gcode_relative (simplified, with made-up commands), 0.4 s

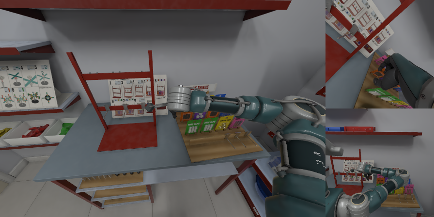R 546 -138 203, 16 -19 -97, 99 -3 17, 14, tips 16 26 124, 15 68 125, 7 43 74, -10 40 66, -22 39 60. Base. Camera 139 -17 570, 77 -12 -63, -16 -99 0

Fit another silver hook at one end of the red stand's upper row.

G91 G1 X-27.7 Y-91.5 Z-16.8 A4.7 B-1.7 C1.8 S14.0
